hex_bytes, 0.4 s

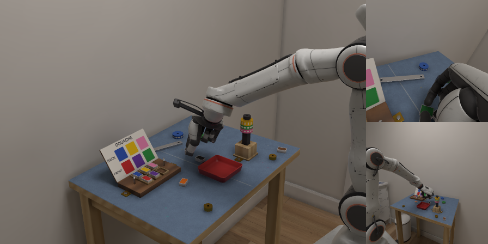R -2 691 1266, -34 94 4, 11 0 99, 5, tips 24 46 156, 27 81 157, 9 64 90, -15 61 80, -31 59 73. Camera 739, -1 42 91, 100 3 0

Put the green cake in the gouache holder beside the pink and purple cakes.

9495E48466BD80AB22FFF800800800800800800800800800800800800800800800
